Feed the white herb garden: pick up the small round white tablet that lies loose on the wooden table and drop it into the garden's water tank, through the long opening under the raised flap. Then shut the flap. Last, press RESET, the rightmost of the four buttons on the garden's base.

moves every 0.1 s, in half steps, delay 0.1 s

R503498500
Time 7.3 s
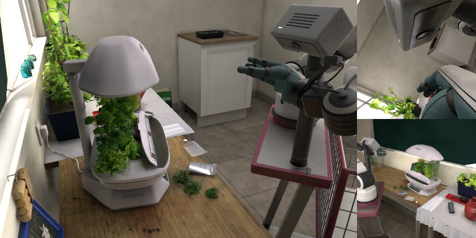C526 R534547411410483540539508592096t515488623i521606624m504606625r487607622e632511418

Rm500498500
Ri498500500m500481499r500489501
Ri496500500m500456485r500458494
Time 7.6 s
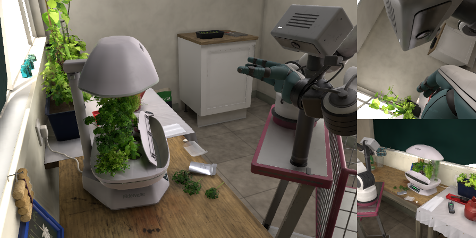C526 R534547411410483540539508592096t515488623i521606624m504604625r487606622e632511418

Ri495500500m502446462r502437467
Rm502461457r503451448
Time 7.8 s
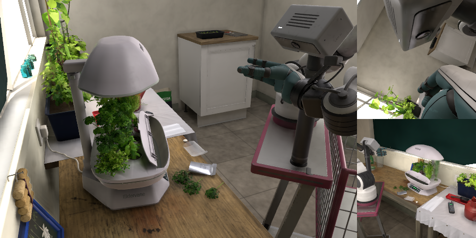C526 R534547411410483540539508592085t515488623i518605624m504570616r487575619e632511418

Ri498500500m502484471r502480459
Rr501497481
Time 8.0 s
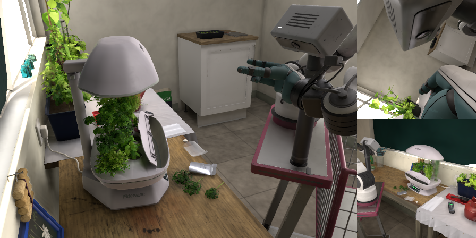C526 R534547411410483540539508592072t515488623i516604624m506545584r490540580e632511418

Rm500499494r500499493
Rm500500495r500500495
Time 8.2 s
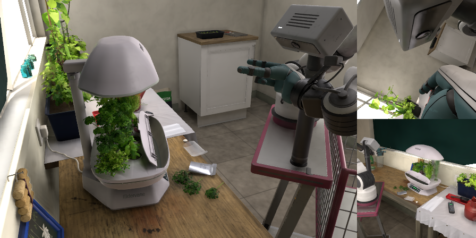C526 R534547411410483540539508592072t515488623i515605624m506544579r490539571e632511418

R501498499497500500500
R502502489487498499500e489488506
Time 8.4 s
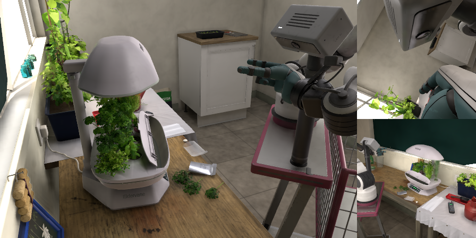C526 R534547411410483540539509592072t515488623i515606624m506544575r490539567e632511418

R505510473471496496500e476470518
R510512455453494493500e459454531
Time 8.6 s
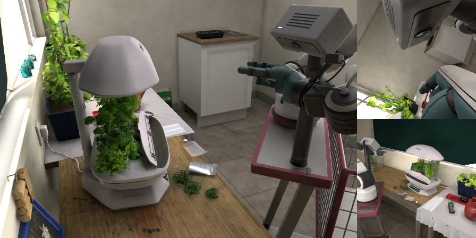C526 R534548409409486540538514591072t515488623i515606624m506544574r490540567e631510419

R518504441436494491500e450442544
R528490432424498489500e445436556
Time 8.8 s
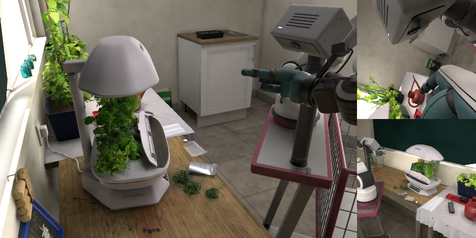C526 R535550404408496539536531588072t515488623i515606624m506544574r490540567e627506421

R541472427418500487500e442434566
R548454428423504485500e446438570
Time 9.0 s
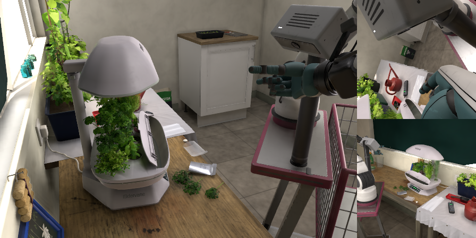C526 R538549396408511538538553576072t515488623i515606624m506544574r490540567e622499427

R552440439430506486500e454448567
R545440455443506486500e467460556
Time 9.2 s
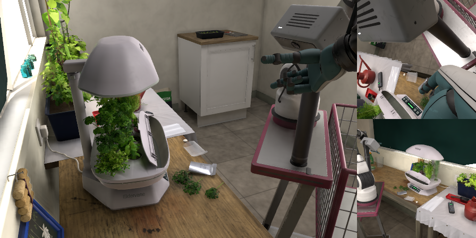C526 R544545388410526534542570558072t515488623i515606624m506544574r490540567e616493434

R531454474463504491500e480474538
R516474488483502495500
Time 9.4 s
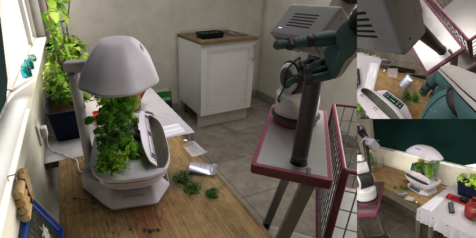C526 R548539384412536530547577543072t515488623i515606624m506544574r490540567e612488440

hold
hold
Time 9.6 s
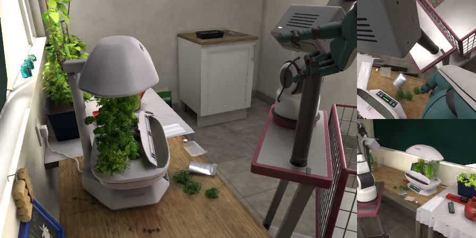C526 R549538383413539529548579539072t515488623i515606624m506544574r490540567e611487443

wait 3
R506496500
hold
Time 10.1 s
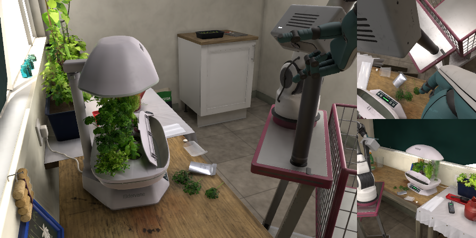C526 R549538383412539529548578540072t515488623i515606624m506544574r490540567e611487443

hold
hold
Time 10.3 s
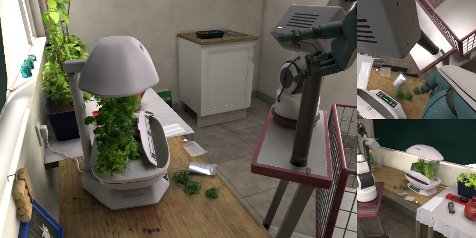C526 R549537383412539529548578540072t515488623i515606624m506544574r490540567e611487443

hold
R500500500499500499500
R493504502497502500500
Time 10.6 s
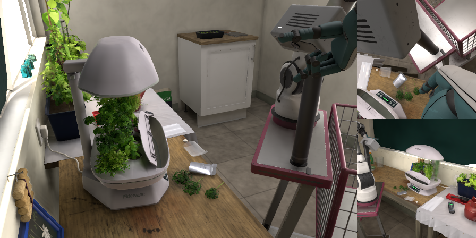C526 R549538383413539529548578540072t515488623i515606624m506544574r490540567e611487443

R485510505496504502500
R479516508493508502500
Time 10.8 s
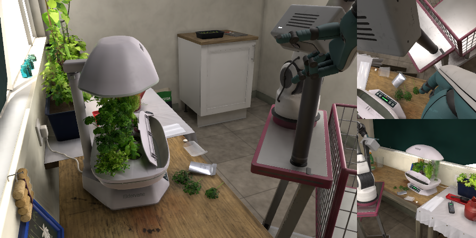C526 R548538383413539529548579538072t515488623i515606624m506544574r490540567e611487443

R471520512489510501500e478494507
R463526515487512502500e469494510
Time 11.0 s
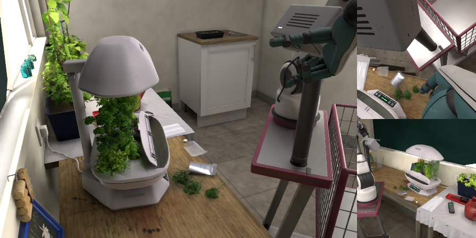C526 R545541384414540531549580534072t515488623i515606624m506544574r490540567e610487443

R456532517485516502500e468494509
R450538520482518503500e467494511
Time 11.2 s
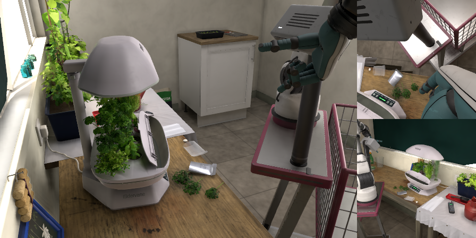C526 R541544386415540533550582528072t515488623i515606624m506544574r490540567e607486444

R446542525480520504500e463492515
R444544530478522504500e462492519
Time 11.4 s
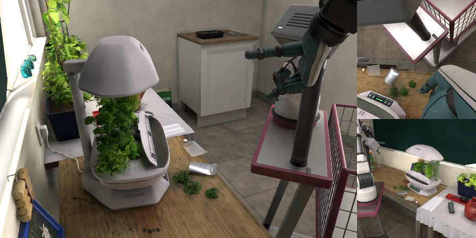C526 R535549389417542537551584518072t515488623i515606624m506544574r490540567e603485445

R445546534476526503500e462492522
R443552540473528503500e459490525
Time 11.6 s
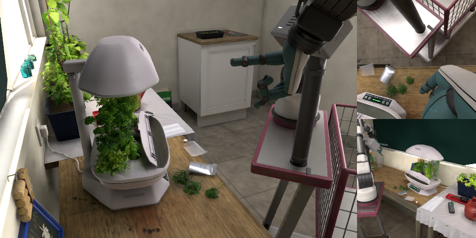C526 R529554392420544540550586507072t515488623i515606624m506544574r490540567e599485446

R444552542472530505500e461490529
R445552547469534505500e460490534
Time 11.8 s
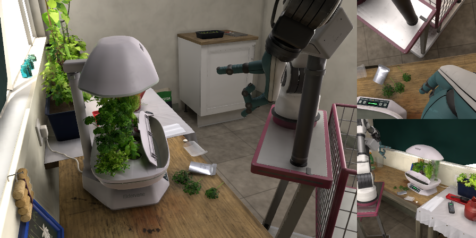C526 R523560397424547545549587493072t515488623i515606624m506544574r490540567e595484449

R449552548469534505500e461490538
R451554553466538505500e463490542
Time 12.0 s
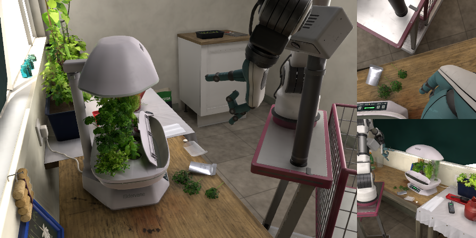C526 R517566402429551549546586477072t515488623i515606624m506544574r490540567e591483452

R455552554463540505500e466490545
R460550558463542505500e470488546
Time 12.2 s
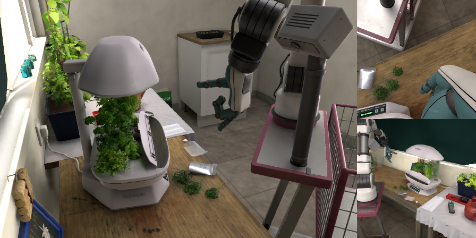C526 R512572407435556552539583460072t515488623i515606624m506544574r490540567e587482456

R465546557463542505500e475490547
R469544556463544505500e477490547
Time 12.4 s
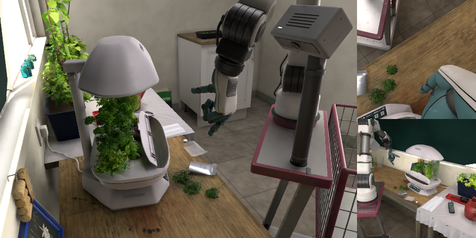C526 R508578414442561554530577444072t515488623i515606624m506544574r490540567e583481461

R474538554463544505500e482490548
R478536555462546507500e487490548
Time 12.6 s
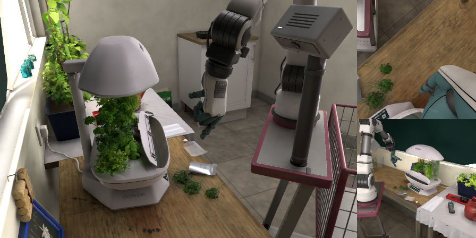C526 R504583420450568554518569430072t515488623i515606624m506544574r490540567e581480466

R482530554464544508500e493490547
R485526551465544506500e496492544
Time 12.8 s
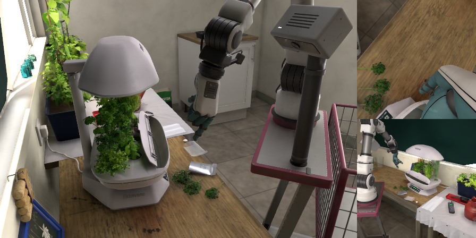C526 R502587425458574552503559419072t515488623i515606624m506544574r490540567e580479471

R487522550465544506500e498492541
R492520549465542506500e502492540
